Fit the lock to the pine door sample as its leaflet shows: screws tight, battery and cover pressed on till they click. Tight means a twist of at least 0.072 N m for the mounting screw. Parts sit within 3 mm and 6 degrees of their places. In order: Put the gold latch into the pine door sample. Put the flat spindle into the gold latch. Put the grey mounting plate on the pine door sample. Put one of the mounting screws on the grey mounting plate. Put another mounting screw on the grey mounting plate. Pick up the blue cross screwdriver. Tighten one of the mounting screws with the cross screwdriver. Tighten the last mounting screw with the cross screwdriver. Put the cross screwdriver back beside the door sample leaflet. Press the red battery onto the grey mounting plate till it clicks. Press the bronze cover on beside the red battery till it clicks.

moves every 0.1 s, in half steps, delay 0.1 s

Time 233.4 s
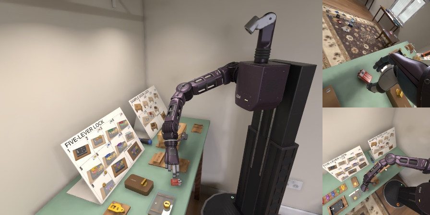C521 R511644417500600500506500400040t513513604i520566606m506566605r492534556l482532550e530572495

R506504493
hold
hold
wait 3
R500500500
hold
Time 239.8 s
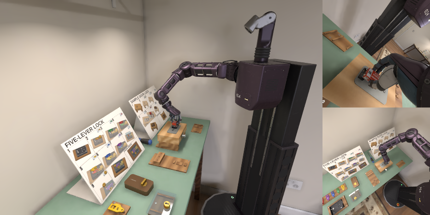C521 R517626515500600499594500465021t512520605i520554606m506554605r491535547l482535543e539549555

hold
hold
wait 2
R504500498499500498500
R504502498492502492500
R504504500488502488500e495508493
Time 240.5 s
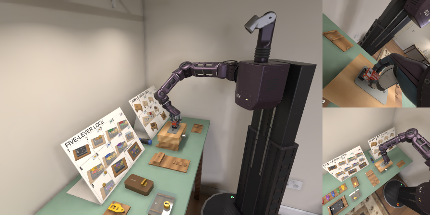C521 R518626515501600498594498465021t513521605i520554606m506555606r491536547l482535543e539550555

R504504500487502486500e490502487
R503504501491502489500e489494485
R502506499
R501508497
R502508499
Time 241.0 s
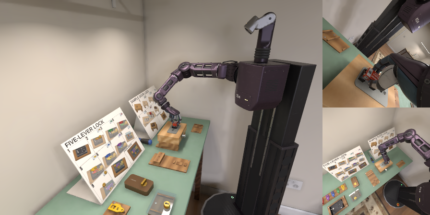C521 R518628515510599490592487464021t513521605i520554606m506555606r491536547l482535543e537550552

R500506500
hold
R498502501
R496502502
R497502499502500504500
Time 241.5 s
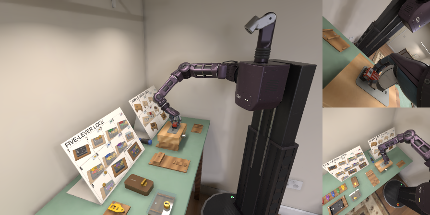C521 R518629515510599490592487464021t513521604i520554606m506555606r491536547l482535543e536551552

R499500498503500507500
R501500497505500511500
R500500496503500512500
R501500497504500514500
R501500497506500513500
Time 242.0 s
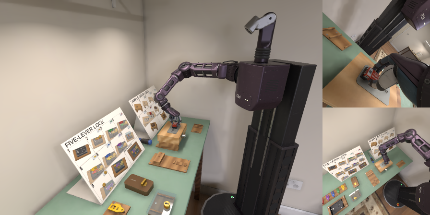C521 R518629515503600493593495464021t513522604i520555606m506555606r491536547l482535543e538549554

R502500495505500511500
R500502496502500504500
R500502496499500498500
R500502496498500496500
hold
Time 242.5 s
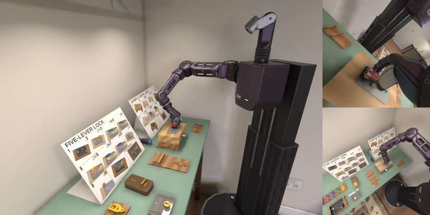C521 R518629514499600494593499464021t514521604i520555606m506555606r491536547l482535543e538548554

R501502497499502498500
hold
R501504497
hold
hold
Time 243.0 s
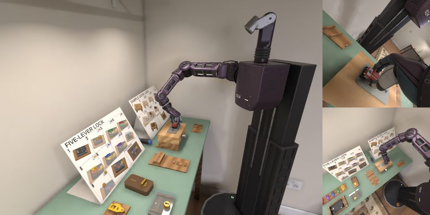C521 R518629514500600494593498463021t514521604i520555606m506555605r491536547l482535543e538549554

R501500497t500516496
hold
R501500497
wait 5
Rt500511497i499493498m499494498
Rt500503499i500498499m500498499
Rt500499500i500501500m500501500
Rt500497500i500504500m500504500
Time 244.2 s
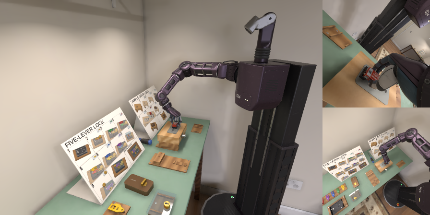C521 R518629514500600494593498463023t513520604i521555606m506556606r491536547l482535543e538549554

Rt500497500m500504500
hold
R502496499t500501500i500503500m500502500r500499503l500499503
R502490499i499502500
R504486498i499501500r500497504l501498504
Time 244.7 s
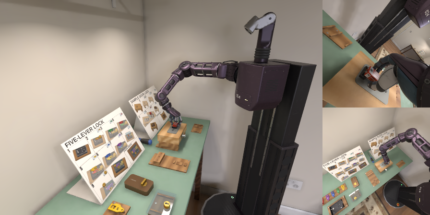C521 R518629514500600494593498463029t513518604i520560606m506560606r491535549l481535545e538548555

R504482498t499501500m499500500r500499505l500500503
R503480501t499505500i500493499m499494499r500499505l501499504
R504486509
R508494514t500504500i500494500m500494500r500500502
R507498510t500504500i500496500m500496500
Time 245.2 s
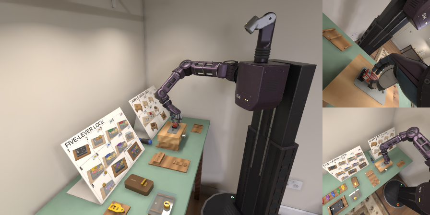C521 R518625516500600494593498463018t513523604i520554605m505554605r491533555l482533550e540547557

Rt500504500i500496500m500495500
Rt500504500i500495500m500495500
Rt500504500i500495500m500495500
Ri500495500m500495500
Rt500499500i500495500m500495500
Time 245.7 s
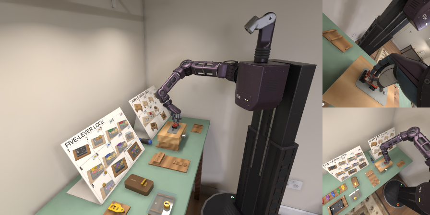C521 R519625517500600494593498463006t513528605i520547605m505547605r491533555l482533550e540547557

Ri500495500m500495500
Rt500504499i500499499m500499499
R502502499t501512497i499497498m500497498r500501498l500500499
R502508499t501513497i499497498r500500497l500500498
R502510499t500507498i499498499m500499499
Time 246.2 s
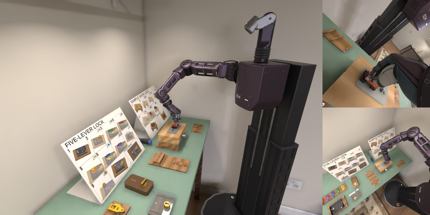C521 R518626517500600494593498463000t513532604i520543604m505542604r491534554l482533549e540547557

R504514498r500500498l500500498
R506516498i500499500r500501498
R505518496t501508498i500500501m500501501l500501499
R505522496i500501501m500500501
R504526498
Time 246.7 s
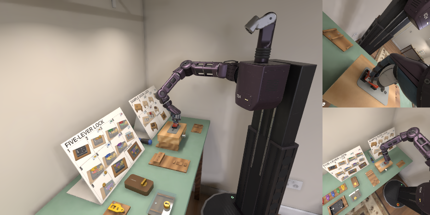C521 R519627517499600494593498463000t512528605i519539603m505542604r492534551l482534547e540548557

R499500498
R499500498
Rm500500499
Ri500499500m500498500
hold
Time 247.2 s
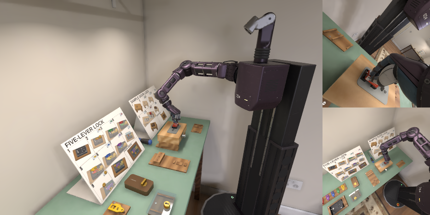C521 R518626517500600494593498463000t513531604i519541604m505542604r492535551l482534546e540548557

hold
R507498497t500508497m500499499
R507494497
hold
Ri500499499
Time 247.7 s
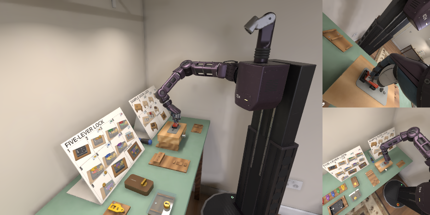C521 R519625517500600494593498463000t513532604i519541605m505542604r492535551l482534546e541547558

Rt501506499i500498499
hold
hold
hold
R504504500t500506498
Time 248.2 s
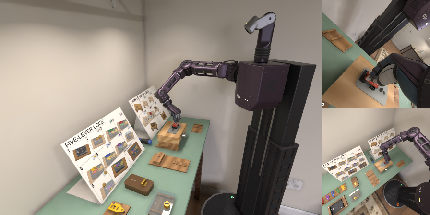C521 R518625517500600494593498463000t513532604i519541604m505542604r492535551l482534546e541547558

R505506502
R506508504
R506510504t501507498
Rt502508497i500501500
R507506501t503509497
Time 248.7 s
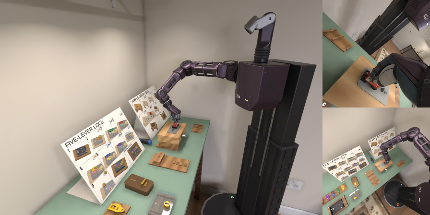C521 R518626517500600494593498463000t511530605i519540604m505541603r492535551l482534546e541548558

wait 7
R506506499t504509497
R506506498
R505504496
R504504494
R503506492
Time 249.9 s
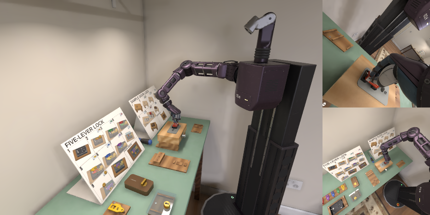C521 R518626517500600494593498463000t512530604i519540604m505541603r492535551l482534546e540548558

hold
R503504492
R503504492
R502504490
hold
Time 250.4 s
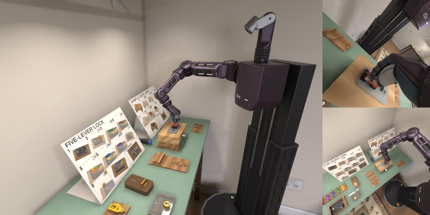C521 R518626516500600494593498463000t515530604i519541604m505541603r492535551l482534546e540548557

hold
hold
R504508494t498509498i500499500
R506512493
R507516495
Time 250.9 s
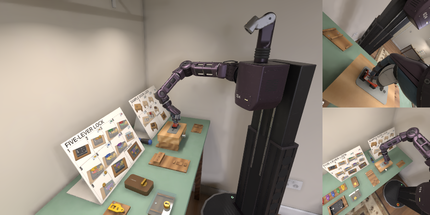C521 R518627516500600494593498463000t516529605i519541604m505541603r492535551l482534546e540548557

R505520496
R505524496
R505530496
R503532497499498498500
R499500498500500500500
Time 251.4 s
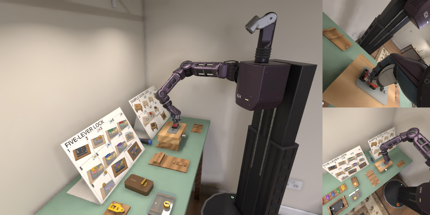C521 R518627516499600494593499463000t515527605i519539603m505541603r492535551l482534546e540549556

R498500496499500498500
hold
hold
hold
hold
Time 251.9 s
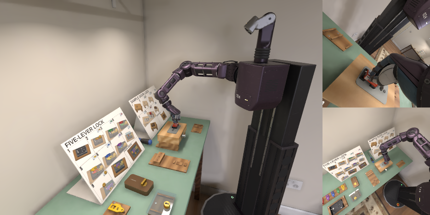C521 R518626516500600494593498463000t515530605i519541604m505541603r492535551l482534546e540548557

R508498499
R510494502500498500500
R510494502
Rt500507497
Rm500499500
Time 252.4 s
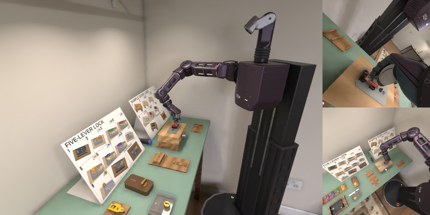C521 R519625516500600494593498464000t513532604i519541604m505541603r492535551l482534546e541548558

Rt501506498i499499499
Ri499498499
Rm500498499
Ri500499500
Rt502506498
hold
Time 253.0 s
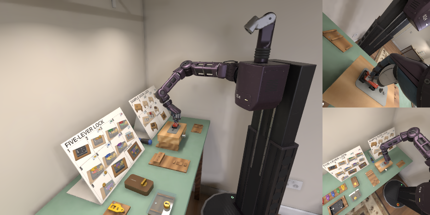C521 R519625516500600494593498464000t513532604i519540604m506541603r492535551l482534546e541548558

R503506501
R504508505m499498499
R506510504
R509512505t503508498m500499500
Rm500500501
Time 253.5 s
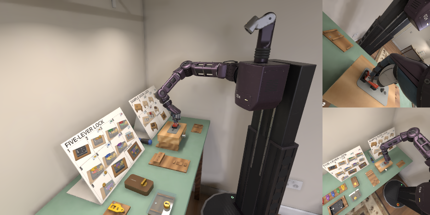C521 R519626517499600494593498464000t513530604i519539604m505539603r492535551l482534546e541548558

Ri500501501m500501501
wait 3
R505508502
hold
hold
R507508501
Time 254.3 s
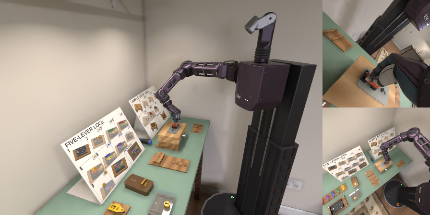C521 R518626517499600494593498464000t513530605i519540605m505540603r492535551l482534546e541548558

R506508499
R506506498
R505506496
hold
R504508494
R503506492
R503506492
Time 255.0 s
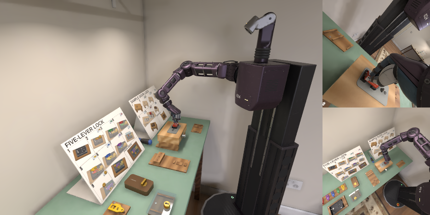C521 R518626517499600494593498464000t514530605i519540605m505540603r492535551l482534546e541548558

R503506492i500499499
R503506492
R503506492m500499500
hold
hold
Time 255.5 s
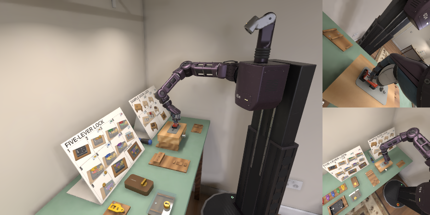C521 R518626516499600494593498464000t516530605i519540604m505540604r492535551l482534546e540549557

hold
R504510494
R504514494
R505518496t499509497i500501500
R505520496t497510497i500501500m500501500
R505526496
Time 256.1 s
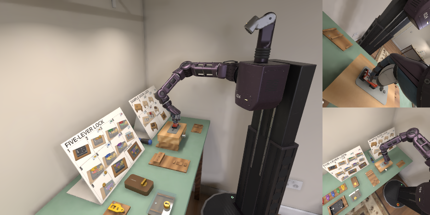C521 R518627516499600494593498464000t516528605i519539603m505539603r492535551l482534546e540549557

R503530497
R503530497
hold
R501530497
hold
hold
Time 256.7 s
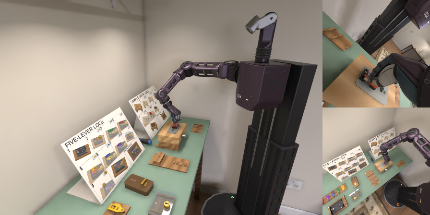C521 R518627516499600495593499463000t515527605i518538602m505540603r492535551l482534546e540549557

R502520499
R503508501
R503500503
R506492504
R507492501
hold
